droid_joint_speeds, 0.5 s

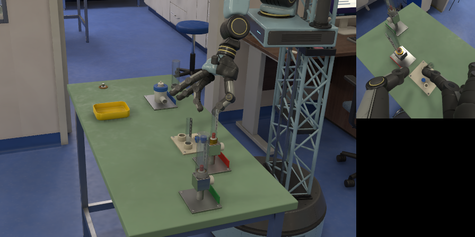R joints -46 40 15 116 51 -15 37, 465 620 158, 35 44 -83, 81 -59 3, 31, tips 0 -28 176, 30 124 157, 0 26 178, -30 125 157. Torso joints 635. Camera 759 2028 791, -12 -90 -43, -99 12 3

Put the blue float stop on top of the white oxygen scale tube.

[0.34, 0.38, 0.27, 0.15, -0.72, -0.65, 0.47, 0.80, 0.000, 0.000, 0.000, 0.000, 0.000, 0.000, 0.000, 0.000, 0.000, 0.000, 0.000, 0.000, 0.002]
